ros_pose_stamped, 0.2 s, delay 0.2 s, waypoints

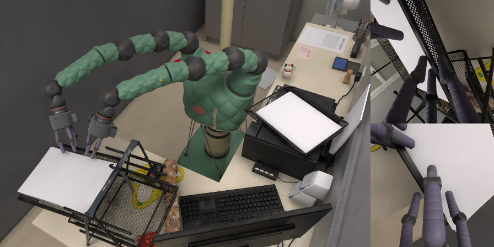R 796 -306 951, 41 47 -78, 86 9 51, 53. L 781 -212 956, 62 -12 -77, -78 -5 -62, 21. Camera 1233 501 1948, -57 -35 -75, -48 88 -4
right_pose: {position: {x: 0.7956, y: -0.3057, z: 0.9511}, orientation: {x: 0.588, y: 0.737, z: 0.333, w: 0.015}}
right_gripper: {position: 0.0535}
left_pose: {position: {x: 0.7810, y: -0.2119, z: 0.9558}, orientation: {x: -0.668, y: 0.664, z: -0.279, w: 0.190}}
left_gripper: {position: 0.0207}

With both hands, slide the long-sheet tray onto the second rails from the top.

right_pose: {position: {x: 0.7958, y: -0.3124, z: 0.9486}, orientation: {x: 0.588, y: 0.737, z: 0.333, w: 0.019}}
left_pose: {position: {x: 0.7818, y: -0.2124, z: 0.9587}, orientation: {x: -0.672, y: 0.655, z: -0.288, w: 0.191}}
left_gripper: {position: 0.0003}
